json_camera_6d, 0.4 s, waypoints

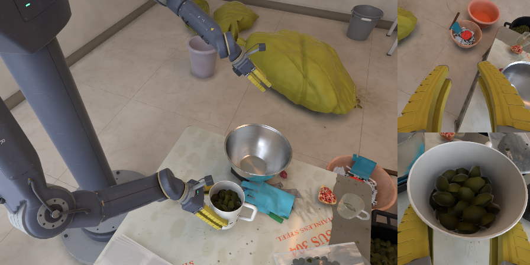R 84 259 932, 80 41 43, -1 72 -69, 100. L 272 -204 1129, 72 53 45, 8 59 -81, 51. Camera 979, 0 -68 -73
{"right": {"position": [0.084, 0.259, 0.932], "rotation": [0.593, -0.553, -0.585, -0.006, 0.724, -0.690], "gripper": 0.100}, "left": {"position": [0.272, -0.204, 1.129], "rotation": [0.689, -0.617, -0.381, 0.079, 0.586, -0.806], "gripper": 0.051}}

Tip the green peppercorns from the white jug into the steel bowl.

{"right": {"position": [0.136, 0.214, 0.882], "rotation": [0.608, -0.712, -0.350, 0.146, 0.534, -0.832], "gripper": 0.091}, "left": {"position": [0.272, -0.204, 1.129], "rotation": [0.689, -0.617, -0.381, 0.079, 0.586, -0.806], "gripper": 0.050}}
